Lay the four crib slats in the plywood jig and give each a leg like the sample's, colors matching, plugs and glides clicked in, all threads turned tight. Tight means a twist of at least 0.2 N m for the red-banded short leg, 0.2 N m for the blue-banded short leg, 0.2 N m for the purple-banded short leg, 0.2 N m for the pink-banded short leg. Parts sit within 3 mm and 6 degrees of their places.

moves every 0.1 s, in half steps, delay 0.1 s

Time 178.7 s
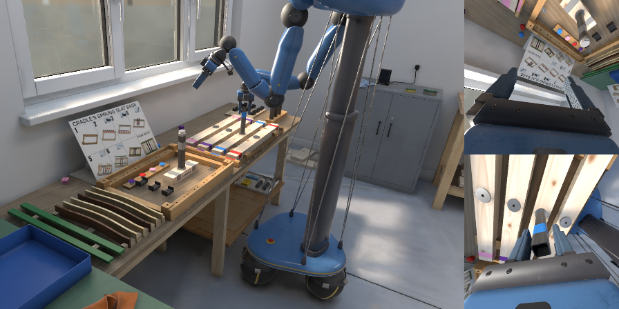C524 R527652741501600500600500508043e606597735 L464595659442582503495500400094e555603655

R502500499500500500500
hold
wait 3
R498498501
R497498499500500500460
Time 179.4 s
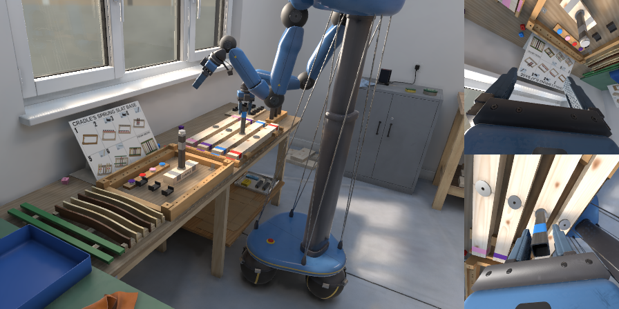C524 R527653741500600500599500513043e607597735 L464595659442582503495500400094e555603655

R497498499500500500460
R500498500500500500460
hold
R500500500500500500470
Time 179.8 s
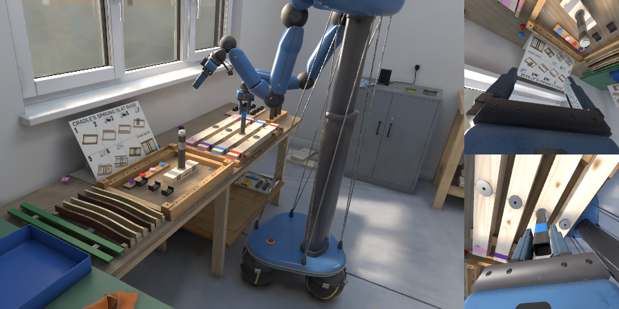C524 R527652741500600500599500513030e606597735 L464595659442582503495500400094e555603655

R500500500
R500500500500508500500
R500500500500546500500
R500500500500588500500
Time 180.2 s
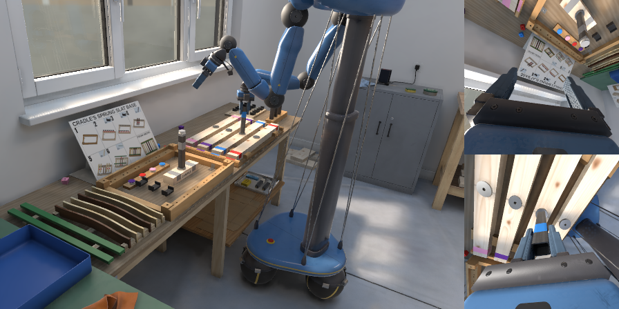C524 R527652741500600500599500512029e606597735 L464595659442582503495500400094e555603655

R500500500500608500500
R500500500500612500500
R500500500500612500500
R500500500500612500500
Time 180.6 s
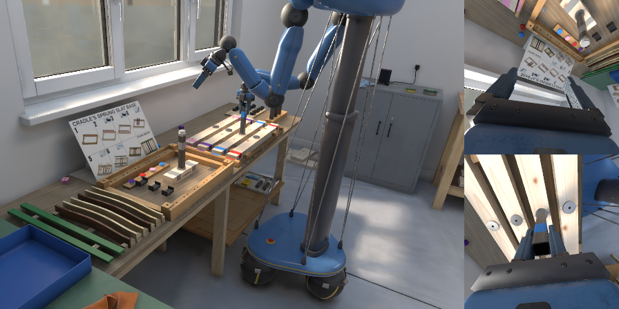C524 R527652741500600500586500448029e606597735 L464595659442582503495500400094e555603655

R500500500500612500500
R500500500500612500500
R500500500500612500500
R500500500500612500500
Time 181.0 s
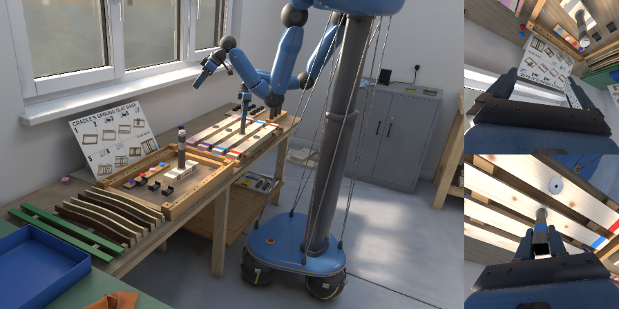C524 R527652741500600500517500401029e606597735 L464595659442582503495500400094e555603655

R500500500500612500500
R500500500500612500500
R500500500500612500500
R500500500500612500500
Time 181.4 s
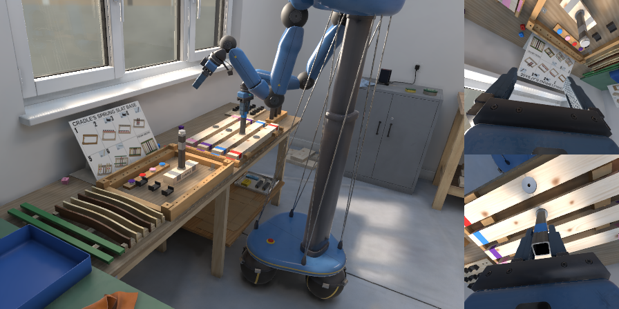C524 R527652741500600500429500430029e606597735 L464595659442582503495500400094e555603655

R500500500500612500500
R500500500501612502500
R500500500501612502500
R498500501500612500500
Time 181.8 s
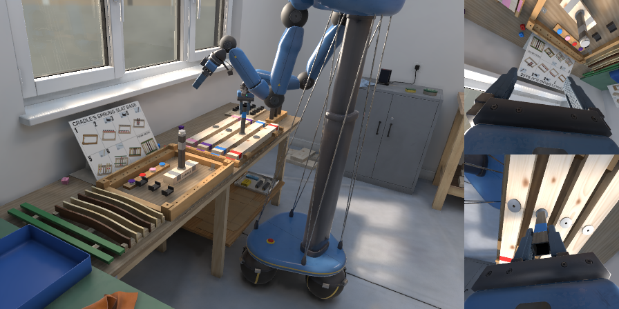C524 R527653741500600500400500508029e606597735 L464595659442582503495500400094e555603655

R498500501500612500500
R500500500501612502500
R500500500501612502500
R500500500500604500514
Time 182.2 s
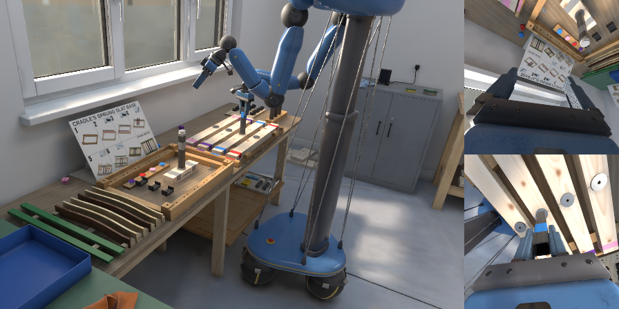C524 R527653741500600500433500574029e606597735 L464595659442582503495500400094e555603655

R500500500500564500500
R500500500502522499500
hold
R499500498500500500500
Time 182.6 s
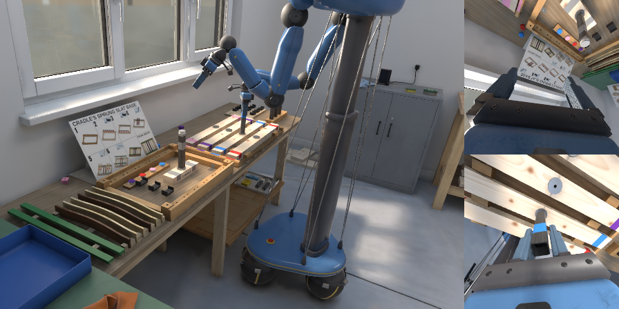C524 R527653741500600500487500599041e606597735 L464595659442582503495500400094e555603655

hold
R500500500500492500500
R502500499500452500500
R502500499500410500500
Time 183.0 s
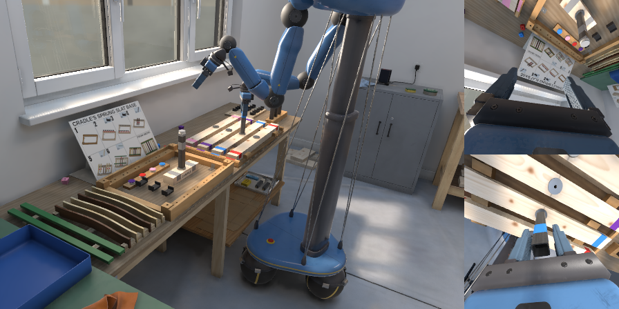C524 R526653741500600500487500599043e606597735 L464595659442582503495500400094e555603655

R500500500500392500500
R500498500500388500500
R500498500500388500500
R500500500500388500500
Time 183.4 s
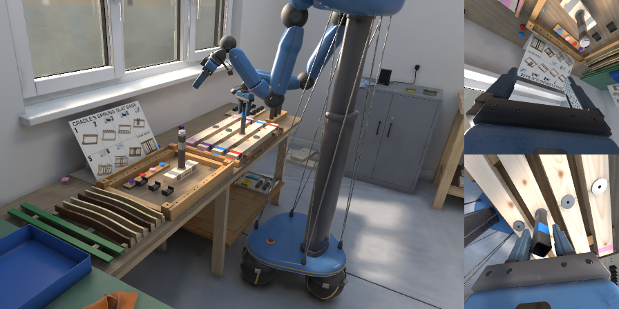C524 R527653741500600500421500561043e606597735 L464595659442582503495500400094e555603655

R500500500500388500500
R501500502500388500500
R500500500500388500500
R502500499500390500500
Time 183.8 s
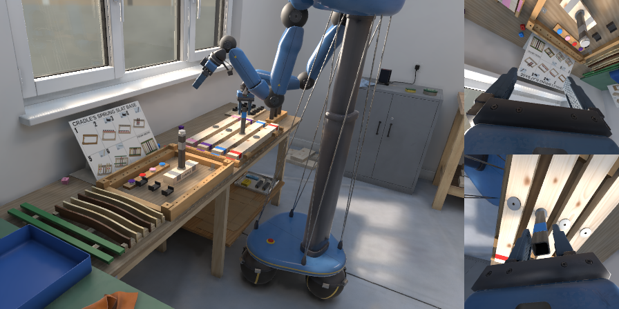C524 R527653741500600500402500480043e607597735 L464595659442582503495500400094e555603655

R502498499500388500500
R500498500499388498500
R500500500500388500500
R500500500500388500500
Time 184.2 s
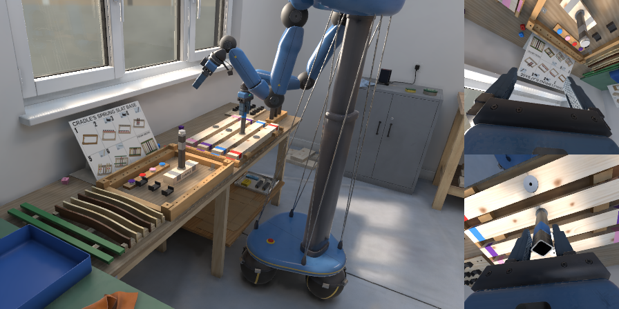C524 R527653741500600500451500413043e606597735 L464595659442582503495500400094e555603655

R500500500500388500500
R500500500500388500500
R500500500500388500500
R500498500500388500500
